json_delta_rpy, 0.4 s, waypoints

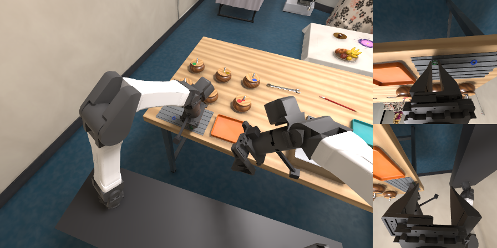R 276 -71 981, -2 64 -77, -96 20 19, 75. L 418 126 873, 36 -4 -93, 9 100 0, 15. Camera 22 22 1495, 54 18 -83, 31 -95 0

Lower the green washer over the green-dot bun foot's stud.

{"right": {"position": {"x": -0.2, "y": 0.0, "z": 0.0}}, "left": {"position": {"x": 129.9, "y": 60.8, "z": 51.8}, "rotation": {"roll": -2.5, "pitch": -7.5, "yaw": 0.2}, "grip": 0.20}}
